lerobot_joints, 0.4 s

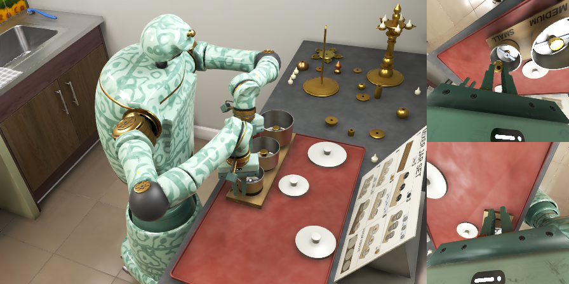R joints 120 64 -96 128 139 -114 -3, 406 -263 143, -1 0 -100, -97 -26 1, 13. L joints 101 -1 -75 100 121 -107 86, 394 -130 163, 2 -30 -95, 75 64 -18, 17. Torso joints 231. Base. Camera 638 -1120 1061, -25 73 -63, 96 25 -9
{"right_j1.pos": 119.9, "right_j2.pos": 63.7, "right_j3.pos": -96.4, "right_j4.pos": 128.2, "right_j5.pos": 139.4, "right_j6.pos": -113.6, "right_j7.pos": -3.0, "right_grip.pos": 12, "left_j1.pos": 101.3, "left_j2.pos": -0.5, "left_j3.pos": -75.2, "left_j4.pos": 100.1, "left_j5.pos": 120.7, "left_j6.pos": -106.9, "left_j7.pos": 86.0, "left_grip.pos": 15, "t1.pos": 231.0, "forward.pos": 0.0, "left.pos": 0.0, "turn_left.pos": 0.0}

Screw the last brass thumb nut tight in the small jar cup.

{"right_j1.pos": 111.7, "right_j2.pos": 63.8, "right_j3.pos": -86.8, "right_j4.pos": 128.4, "right_j5.pos": 141.0, "right_j6.pos": -119.3, "right_j7.pos": -49.2, "right_grip.pos": 12, "left_j1.pos": 95.4, "left_j2.pos": 2.3, "left_j3.pos": -69.3, "left_j4.pos": 103.5, "left_j5.pos": 114.8, "left_j6.pos": -103.3, "left_j7.pos": 75.6, "left_grip.pos": 0, "t1.pos": 230.9, "forward.pos": 0.0, "left.pos": 0.0, "turn_left.pos": 0.0}
